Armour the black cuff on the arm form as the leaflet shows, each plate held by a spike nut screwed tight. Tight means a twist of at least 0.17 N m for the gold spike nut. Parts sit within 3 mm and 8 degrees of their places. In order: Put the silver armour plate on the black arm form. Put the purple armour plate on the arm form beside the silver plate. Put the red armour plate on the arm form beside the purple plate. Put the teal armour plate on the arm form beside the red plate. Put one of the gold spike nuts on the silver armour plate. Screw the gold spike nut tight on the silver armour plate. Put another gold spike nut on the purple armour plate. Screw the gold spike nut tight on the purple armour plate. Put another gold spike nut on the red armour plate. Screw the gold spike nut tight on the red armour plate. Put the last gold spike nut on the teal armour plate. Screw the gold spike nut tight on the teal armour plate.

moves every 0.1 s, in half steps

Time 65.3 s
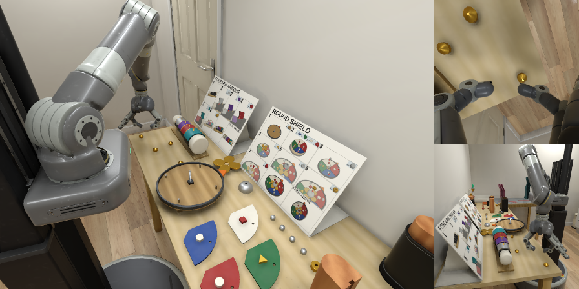C532 R406644526497600500400497501038t500467658i530622659m500528660r470625656e441516453

R445514524501474503500
R467508516501484503500i500504497
R486504507
Ri500502498
R503498499500500500500
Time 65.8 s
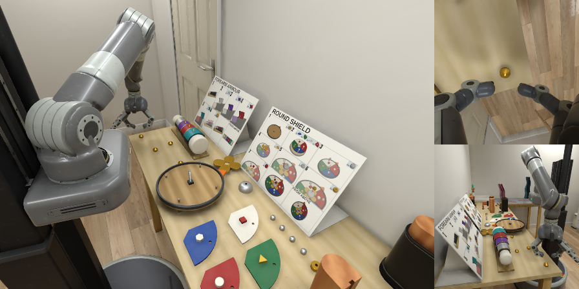C532 R398646529496600499401496487036t500469658i530625657m500528660r470625657e437521457

hold
hold
R501528498
R500554496501500498500
R499560497
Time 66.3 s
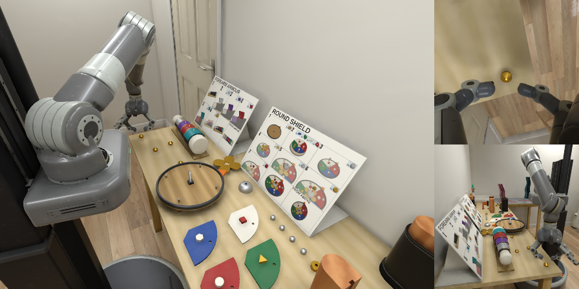C532 R398652529496600499401496487036t500469658i530625657m500528660r470625657e436525458

R498548499
R501536498
R501522498
R500510500
hold
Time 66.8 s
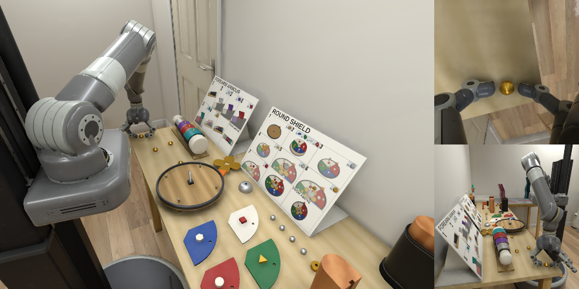C532 R398661529497600499401496487036t500469657i530625657m500528660r470625657e435530460

hold
Rt500504501m500495500
hold
Rt500504501m500495500
Rt500503501m500495500
